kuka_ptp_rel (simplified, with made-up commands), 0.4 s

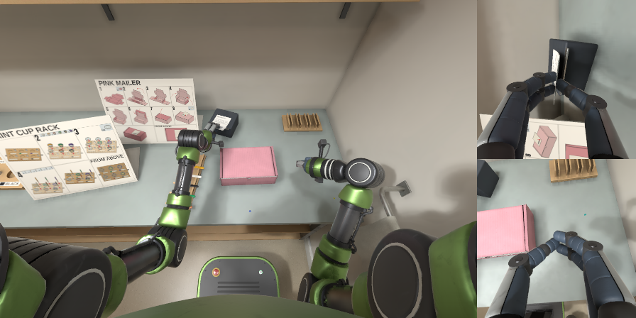R joints 21 -9 137 52 -102 79, 473 -250 181, 62 -1 -79, -1 -100 0, 0, tips 0 -4 144, 12 4 146, -12 6 146. L joints -7 11 95 6 -76 -12, 703 105 102, 89 -30 -34, -32 11 -94, 0, tips 0 6 144, 12 -7 146, -12 -7 146. Torso joints 629. Base. Head 0 58. Camera 103 -1 800, 53 0 -85, 0 -100 0

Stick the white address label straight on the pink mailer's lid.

R: PTP_REL {A1 -0.04, A2 0.08, A3 -0.15, A4 -0.04, A5 0.05, A6 -0.02}
L: PTP_REL {A1 0.76, A2 -0.90, A3 11.38, A4 0.27, A5 -10.53, A6 0.44}
